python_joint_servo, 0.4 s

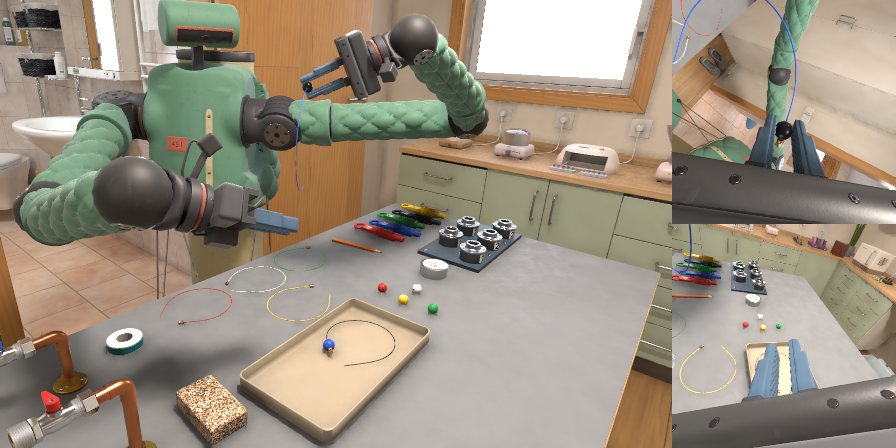R joints 75 -7 -53 55 -62 81 85, 824 374 224, -49 80 -34, 64 60 47, 13. L joints -23 94 48 117 155 -67 43, 563 382 402, 12 -90 -42, 14 -40 91, 19. Torso joints 514. Camera 1426 464 459, -94 -3 -35, -4 100 4
right.servo_j([1.315, -0.127, -0.927, 0.956, -1.083, 1.408, 1.486])
right.gripper.move(0.013)
left.servo_j([-0.394, 1.634, 0.839, 2.050, 2.699, -1.161, 0.752])
left.gripper.move(0.019)
torso.move(0.514)

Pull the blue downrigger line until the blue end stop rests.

right.servo_j([1.357, -0.099, -0.934, 0.925, -1.085, 1.463, 1.477])
right.gripper.move(0.020)
left.servo_j([-0.469, 1.719, 0.848, 1.997, 2.659, -1.197, 0.737])
left.gripper.move(0.000)
